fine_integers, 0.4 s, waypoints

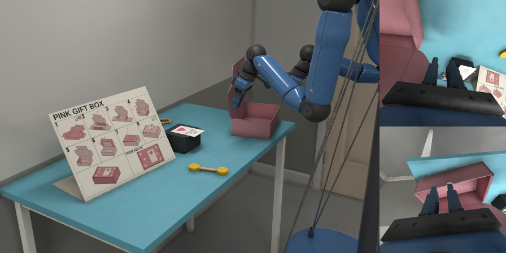R 305 -171 138, 35 0 -94, -1 100 0, 23. L 451 73 170, 35 1 -94, -1 100 0, 23. Base. Camera -142 1605 697, 43 -83 -35, -89 -46 -2
30542,-17059,13753,-167,27869,18,2301,45109,7342,16996,-92,27801,87,2348,0,0,0

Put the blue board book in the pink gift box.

30587,-16974,13749,-168,27878,5,2301,45190,7452,16877,-93,27809,71,2348,5031,10998,-864
